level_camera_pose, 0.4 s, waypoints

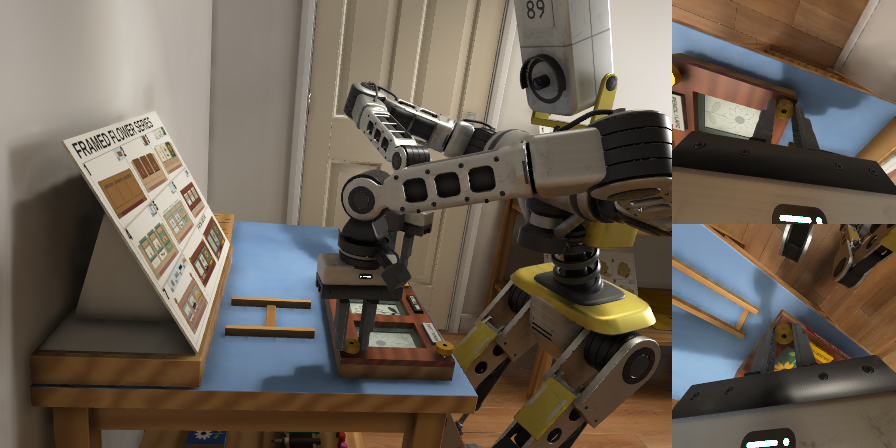R 160 351 953, 0 100 0, 82 0 -57, 23. L 58 350 619, 0 100 0, -98 0 -21, 23. Base. Camera 403, 3 28 96, 99 -10 0
R540588488500600500582500443023 L514588405500600500402500479023 B500500500

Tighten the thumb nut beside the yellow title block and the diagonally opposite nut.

R540588488500600500503500400014 L514587405500600500425500566015
